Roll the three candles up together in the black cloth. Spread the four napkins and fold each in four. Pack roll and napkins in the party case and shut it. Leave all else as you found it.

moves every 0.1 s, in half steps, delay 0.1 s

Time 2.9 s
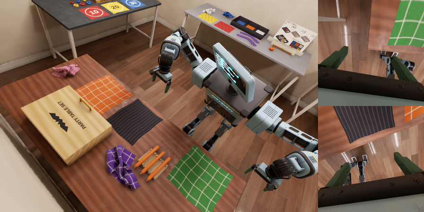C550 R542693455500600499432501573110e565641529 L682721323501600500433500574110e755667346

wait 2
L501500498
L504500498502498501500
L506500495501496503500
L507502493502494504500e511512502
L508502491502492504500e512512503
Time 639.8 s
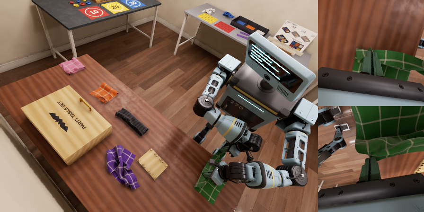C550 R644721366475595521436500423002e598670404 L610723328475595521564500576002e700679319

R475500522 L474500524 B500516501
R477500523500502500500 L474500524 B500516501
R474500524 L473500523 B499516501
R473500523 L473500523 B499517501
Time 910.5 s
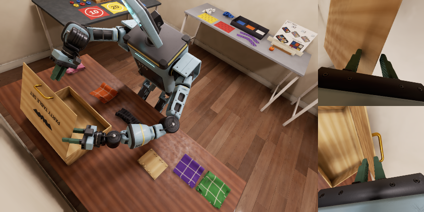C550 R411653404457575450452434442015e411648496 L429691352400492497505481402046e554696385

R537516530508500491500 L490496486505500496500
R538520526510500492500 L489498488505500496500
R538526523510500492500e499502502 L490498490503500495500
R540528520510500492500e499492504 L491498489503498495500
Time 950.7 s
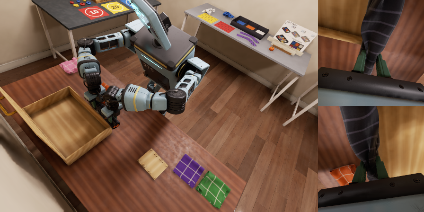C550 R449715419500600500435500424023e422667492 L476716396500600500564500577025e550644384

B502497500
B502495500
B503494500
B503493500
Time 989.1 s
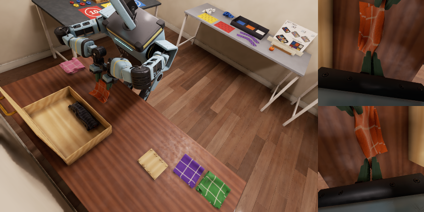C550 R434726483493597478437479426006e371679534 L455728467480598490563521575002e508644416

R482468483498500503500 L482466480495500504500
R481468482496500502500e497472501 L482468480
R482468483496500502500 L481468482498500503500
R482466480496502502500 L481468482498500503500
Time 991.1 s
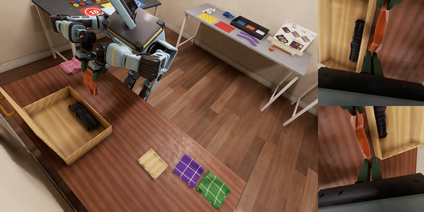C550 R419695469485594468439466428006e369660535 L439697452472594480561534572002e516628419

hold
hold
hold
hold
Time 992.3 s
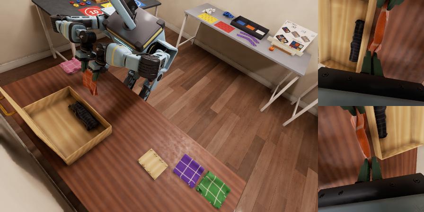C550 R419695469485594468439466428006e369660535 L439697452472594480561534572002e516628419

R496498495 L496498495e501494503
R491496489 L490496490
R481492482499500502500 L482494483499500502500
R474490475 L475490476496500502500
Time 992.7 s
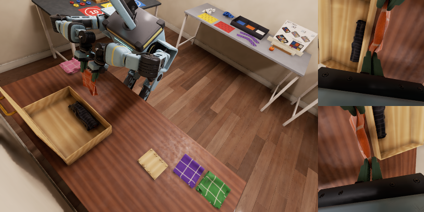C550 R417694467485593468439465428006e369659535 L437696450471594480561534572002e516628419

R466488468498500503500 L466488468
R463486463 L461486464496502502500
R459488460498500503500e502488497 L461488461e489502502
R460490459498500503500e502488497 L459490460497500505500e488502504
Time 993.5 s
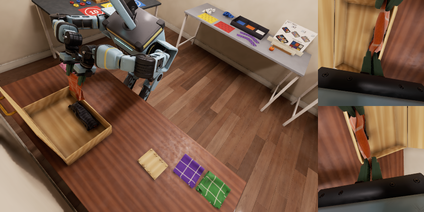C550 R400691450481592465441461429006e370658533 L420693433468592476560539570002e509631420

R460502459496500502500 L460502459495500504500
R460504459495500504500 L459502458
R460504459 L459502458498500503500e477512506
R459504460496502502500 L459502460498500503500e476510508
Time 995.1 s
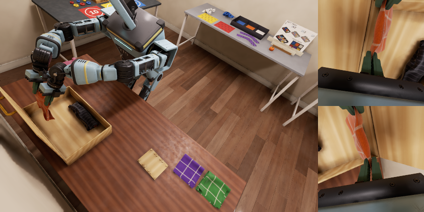C550 R368701416475587458444451433006e381662517 L388703399462587469557549566002e486649428

R469532467496500502500 L470532465496500502500
R473534469 L473536469496500502500
R476532474498500503500 L475534473
R480528479 L481528478
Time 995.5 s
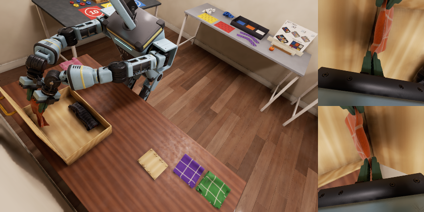C550 R361710409474586456444449434006e390666509 L381711392461586467556550566002e474660439

R486520485 L488516485497500501500
R492512490 L496508492e472516541
Le485508522
hold
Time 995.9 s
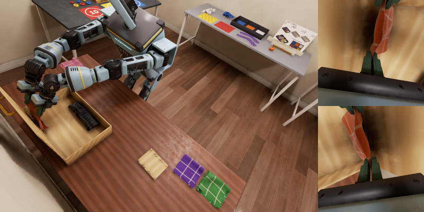C550 R359713406473586456444449434006e395667505 L380714390461586467556551565002e468664448

hold
hold
hold
R500502500 L500502500e507498490
R502504501 L502506501e515496478
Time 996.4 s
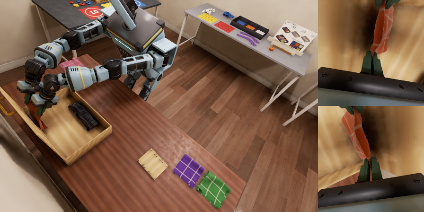C550 R359713406473586456444449434006e394667505 L380714390461586467556551565002e467664448

R504510505501500498500 L505510503503500499500e518496474
R507512507 L507512504e518496474
R510516510502500497500 L507516507503500499500
R509514511 L509516508503498499500
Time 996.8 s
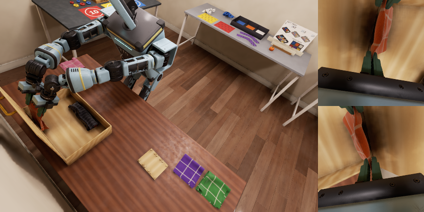C550 R360715407474586456444450434006e393668506 L380716391461586467556550566002e471663443

R511518512504500498500 L512518511504498498500
R512516515504500498500 L511516512
R513514516502500497500 L513514513502500497500
R513514516502500497500 L512514515
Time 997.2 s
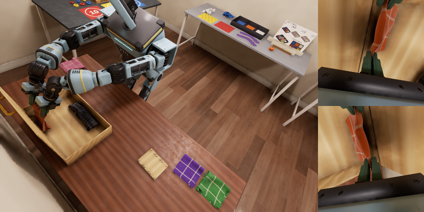C550 R362718410475587458443452433006e390670509 L382719393462587469556549567002e475663437

R513512513 L512512515504502498500
R513514513504500498500 L514514515
R512516515 L513514513503500499500
R513516513501500498500 L511514512501500498500
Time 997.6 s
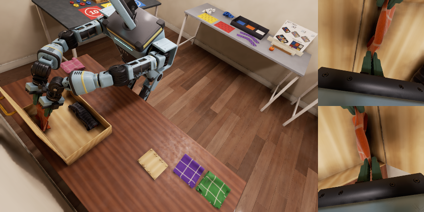C550 R365721413477589460442454432006e387672512 L385722396463588471557546568002e479662433

R511518512501500498500 L510516514501500498500
R509516511 L511518512501500498500
R511518512e488502511 L511518512
R511518512501500498500 L509516511501500498500
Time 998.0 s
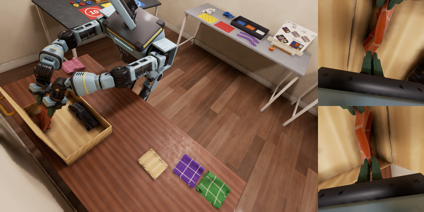C550 R367724416477589461442455432006e384674515 L387726399464589471558545568002e481662431

R508514510 L508514510
R507512507 L507512507
R505508506 L505510506
R502506504
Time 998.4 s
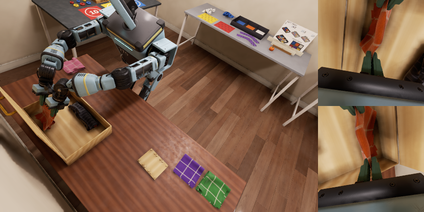C550 R370727418478589461442456432006e382675517 L389729401465589472558545568002e483663429

L501502503
hold
hold
L501500498
hold
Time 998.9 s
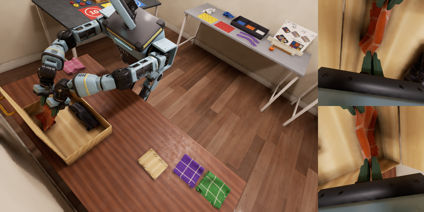C550 R370728418478589461442456432006e382675517 L390730402465589472558544568002e483663429

R500496500 L498496499
R499492497499500502500 L497492498499500502500
R496484495495500504500 L496486495497500505500
R496480492494498505500 L496480492494500505500
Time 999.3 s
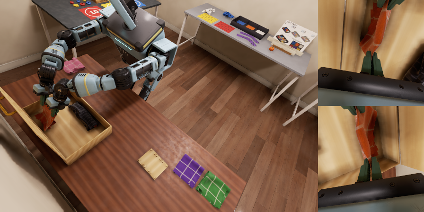C550 R370727418478589461442455432006e382675517 L389729401464589472558545568002e483663429

R494474491493498507500 L494472491491500506500e505480496
R492470490492500509500 L492470490491500506500e503474499
R489470488490500508500 L490470486492500509500e504478498
R488472485490500508500 L488472485492500509500e504488498
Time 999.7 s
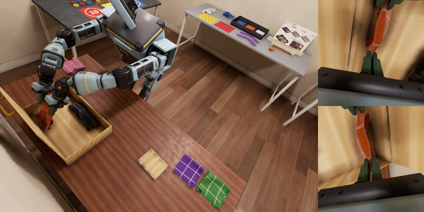C550 R368721416473585455445448435006e381672518 L388722399460585466555552565002e485658428

R487474484490500508500 L488474482490498508500
R485474483492500509500 L485476483490500508500
R484478482492500509500 L484478482490500508500
R483480479490498508500 L483480479490500508500
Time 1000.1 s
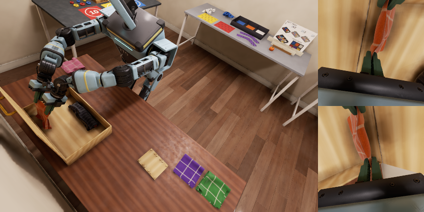C550 R365716413468580450448441438006e381671518 L385718396455581461552559562002e485657428

R485482480491498506500 L485482480493500507500
R487484484494500505500 L487486484494500505500
R491488489494500505500 L491488489495500504500
R493492493495500504495 L493492493495500504500
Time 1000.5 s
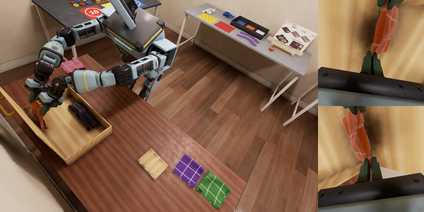C550 R362712408465575444452434442006e382670517 L382713391451575456549565558002e483657430

hold
hold
hold
hold
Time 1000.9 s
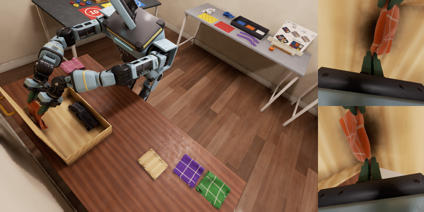C550 R361711408464574443452433443004e382670517 L381713391450574455548567557002e483657430

hold
hold
hold
hold
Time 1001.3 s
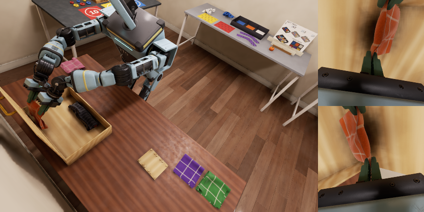C550 R361711408464574443452433443004e382670517 L381713391450574455548567557002e483657430

hold
hold
hold
hold
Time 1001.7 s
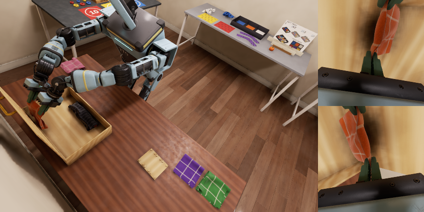C550 R361711408464574443452433443004e382670517 L381713391450574455548567557002e483657430

hold
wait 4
R498504499 L498504499
R497508498 L497510498
R495514497 L495516497
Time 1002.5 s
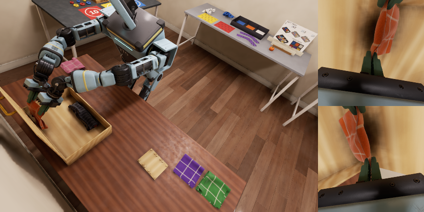C550 R361712408464574443452433443004e382671516 L381714391450574455548567557002e482658430

R495518494499502502500 L495516494499500502500
R496520495 L496518495
R500518500499500502500 L498518499499500502500
R505512506 L504512508497500501500
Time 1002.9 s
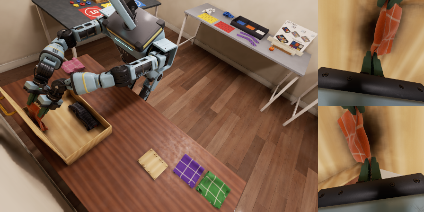C550 R360716407463573443452432444004e383673516 L380718390450573455547568556002e481660431

R508508513499500502500 L510506514497500501500
R513506516 L514502515
R515506517497500501500 L514504515499500502500e515482488
R514504515 L514506515
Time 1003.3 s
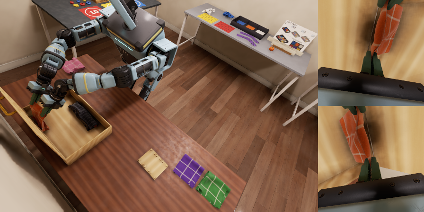C550 R362717409462572442453431444004e381674518 L382719393449572453547569555002e484659429

R513506516e487498515 L515506517
R514506515499500502500 L513506516499500502500
R513508516 L513508516
R513510516 L514510515499500502500
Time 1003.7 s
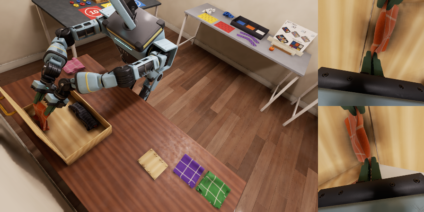C550 R365718413461571442454430445004e378674521 L385720396448571453546570555002e486656427

R514508515499500502500 L514508515
R513510516 L512508515497500501500
R512510515497500501500 L512508515
R513510513 L512510515
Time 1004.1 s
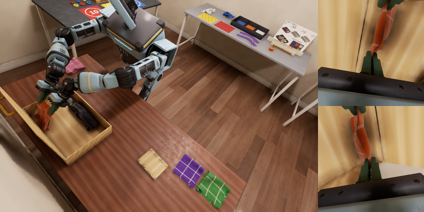C550 R368720417461570441454429446004e376676525 L388722400448570452546571554002e489655425

R513512513500500500500 L513512513
R513514513503500499500 L513514513503500499500
R512516515504500498500 L513516513504500498500
R512516515504500498500 L510514514502500497500
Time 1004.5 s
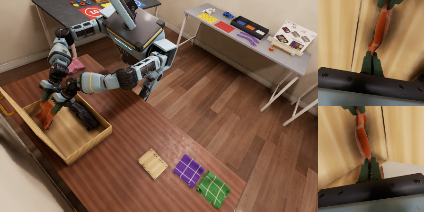C550 R371723419461571441454430446004e375677527 L391724402448571452546570555002e490656424

R510516514502500497500 L510516514502500497500
R511514512502500497500 L513516513504500498500e498500499
R511514512504500498500 L512516511504500498500
R509512511504500498500 L509512508504500498500
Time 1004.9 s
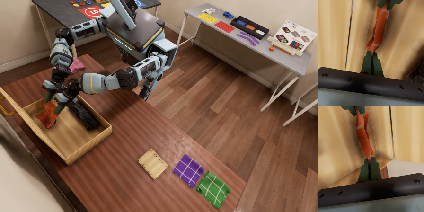C550 R373726423463573443452432444004e374679529 L393728406450573454547568556002e491656423

R507510507 L507510507
R503506502501500498500 L504504505501500498500
hold
R500500500
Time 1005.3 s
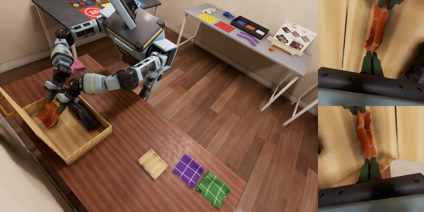C550 R374728424463574444452433443004e374680529 L394729407450574455548566557002e491656423

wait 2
R502502501501500498500 L500502500
R501504503 L502506501501500498500
R502508504504500498500 L502510504502500497500
R504510505505500496500 L504510505505500496500
R505510503505500496500 L504510505505500496500
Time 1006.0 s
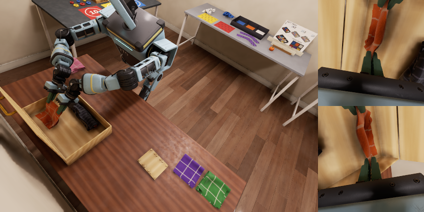C550 R375729424465576446450435442004e374680529 L394731407452576456549565558002e491657423

R505512503505500496500 L505512503505500496500
R504512505505500496500 L504512505505500496500
R504510505503500495500 L504510505505500496500
R504510505503500495500 L504510505505500496500
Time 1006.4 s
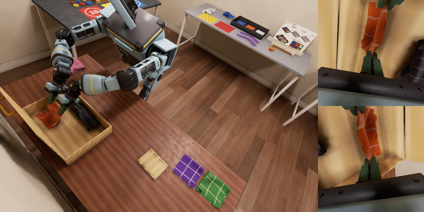C550 R376731425467579448449439440004e375680528 L395733408454579459551561560002e491658423

R503512507505500496500 L504512505505500496500
R504512505505500496500 L504512505503500495500
R504510505505500496500 L504510505505500496500
R504510505505500496500e501494496 L504510505505500496500
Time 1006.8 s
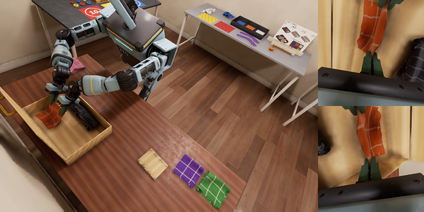C550 R376734426470582451447443438004e375681528 L396736409457582462553557563002e491659423

R504512505506500495500 L504512505505500496500
R504512505506500495500 L504512505506500495500
R504512505506500495500 L502512504506500495500
R504512505506500495500 L503512502506500495500
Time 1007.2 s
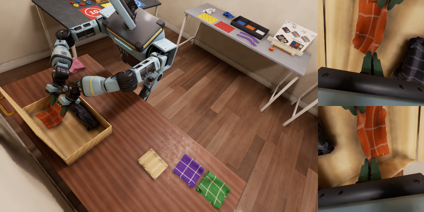C550 R377736427473585454445447435004e375681528 L397738410459584465555553565002e490660424

R503512502506500495500 L505512503506500495500e495500504
R503512502506500495500 L503512502506500495500
R502512504506500495500 L502510504506500495500
R502512504508500496500 L504512505507500493500
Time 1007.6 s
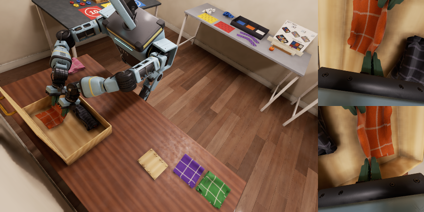C550 R378739428476588458443453433004e376681526 L398740411463587469557548567002e489661424

R502512504509500494500 L502512504507500493500
R505512503507500493500 L503514502506500495500
R504510505506500495500 L503512502506500495500
R502508504505500496500 L502508504506500495500
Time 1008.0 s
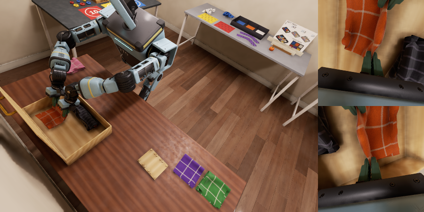C550 R379742429481591464441460430004e378682525 L399744412467591474559541570002e488664425

R501506503505500496500 L501506503505500496500
R500504500
hold
R500500500
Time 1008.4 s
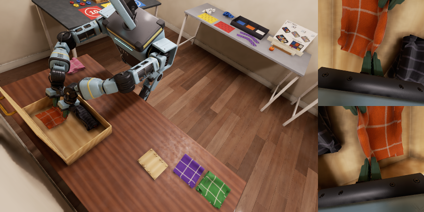C550 R379743429483593466440463429004e378682524 L399745412469592477560538571002e487665426

hold
R500500500500500500524 L500500500500500500525
hold
R500500500
hold
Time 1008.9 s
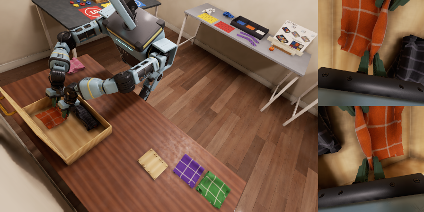C550 R379743429483593466440463429027e378682524 L399745412469592477560538571026e488665426

L502500501
R501500503
L502498501
R502498504 L503498502
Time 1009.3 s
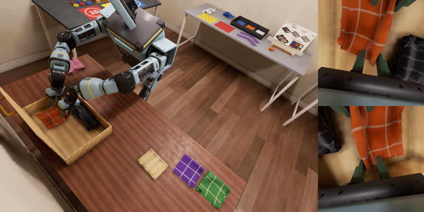C550 R379743430483593466440463429028e378682524 L399745412469592477560538571027e488665425

R503498502 L504498505
R503498502497500501500
L503498502
R502500504 L503498502
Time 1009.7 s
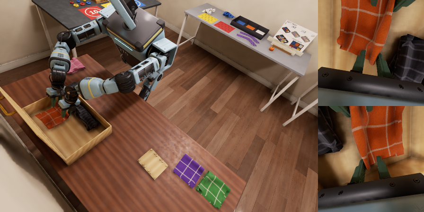C550 R380742430482592465440462429028e377682525 L399744413469592477560538571027e488665425

hold
L502500501
hold
hold
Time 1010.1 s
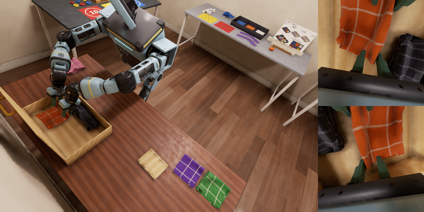C550 R380742430482592465440462429028e377682526 L400744414469592477560538571027e489664425

R503494502 L501494503
R504488505 L504490505
R504480505503500499500 L505480506
R505476506 L505474506
R509466508 L506464509503500499500e509474494
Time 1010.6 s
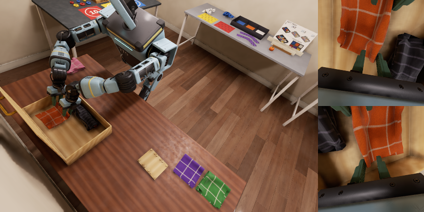C550 R381740431483592466440462429028e376681526 L401742414469592477560538571027e490662424

R508460510503502499500 L508460510e508466496
R507454507 L506456509e511468495
R508456506502500497500 L507456507502500497500e512472496
R505456506502500497500 L507456507
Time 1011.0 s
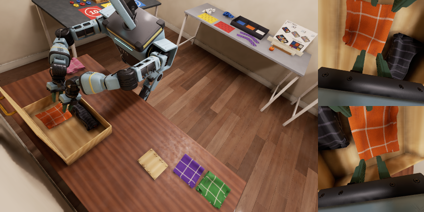C550 R382732433483593467440464429028e375677527 L402733416469593478560537571027e492656423

R505456506504500498500 L504454508504502498500
R507456507504500498500 L507458507504500498500
R505456506504500498500 L505456506504500498500
R504462505502500497500e497474501 L505462506502500497500
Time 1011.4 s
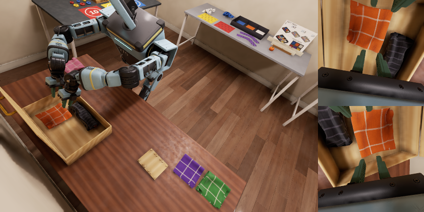C550 R384722435485594469439466428028e374673527 L404723418471594480561534572027e494651422

R504470505502500497500 L504468505502500497500
R502478504 L502478504
R503486502 L503488502
R502492501 L502494501
